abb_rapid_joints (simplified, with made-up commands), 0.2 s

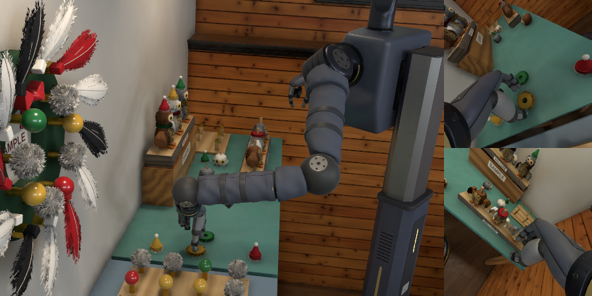R joints 64 74 -76 126 72 -49 10, 441 -218 208, 0 0 -100, 71 71 0, 14, tips 14 26 125, 15 68 125, 6 43 74, -10 41 66, -21 39 59. L joints -43 42 44 86 96 -80 -94, 209 551 29, 0 -1 -100, -62 79 -1, 51, tips 15 -13 124, 24 -80 125, 6 -80 125, -9 -40 66, -21 -39 60. Torso joints 785. Base. Camera -634 1417 775, 62 -69 -37, -73 -68 5
T_ROB_R: MoveAbsJ [64.4,73.6,-76.4,126.4,71.6,-48.6,10.0], v10, fine, tool0;
T_ROB_R: g_MoveTo 14.2;
T_ROB_R: Set_thumb [14.4,26.3,124.7];
T_ROB_R: Set_index [15.0,67.8,125.4];
T_ROB_R: Set_middle [6.3,43.1,73.8];
T_ROB_R: Set_ring [-9.9,40.5,65.6];
T_ROB_R: Set_little [-21.1,39.2,59.3];
T_ROB_L: MoveAbsJ [-43.3,42.1,44.0,85.7,95.6,-79.6,-94.5], v10, fine, tool0;
T_ROB_L: g_MoveTo 51.4;
T_ROB_L: Set_thumb [15.1,-13.5,124.5];
T_ROB_L: Set_index [23.7,-79.8,125.3];
T_ROB_L: Set_middle [6.5,-80.0,125.3];
T_ROB_L: Set_ring [-9.5,-40.0,65.7];
T_ROB_L: Set_little [-21.4,-39.1,59.6];
Set_torso [785.4];
Set_base [0.0,0.0,0.0];

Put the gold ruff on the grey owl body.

T_ROB_R: MoveAbsJ [64.5,73.6,-76.4,126.5,71.6,-48.6,10.1], v10, fine, tool0;
T_ROB_R: g_MoveTo 14.4;
T_ROB_R: Set_thumb [14.5,27.0,124.7];
T_ROB_R: Set_index [14.8,68.2,125.3];
T_ROB_R: Set_middle [6.4,43.1,73.2];
T_ROB_R: Set_ring [-10.0,40.5,65.7];
T_ROB_R: Set_little [-21.1,39.2,58.8];
T_ROB_L: MoveAbsJ [-43.3,42.2,43.9,85.9,95.3,-79.4,-94.4], v10, fine, tool0;
T_ROB_L: g_MoveTo 51.7;
T_ROB_L: Set_thumb [15.2,-13.7,124.5];
T_ROB_L: Set_index [23.7,-79.5,125.3];
T_ROB_L: Set_middle [6.4,-79.6,125.3];
T_ROB_L: Set_ring [-9.5,-40.5,65.2];
T_ROB_L: Set_little [-20.9,-39.1,59.5];
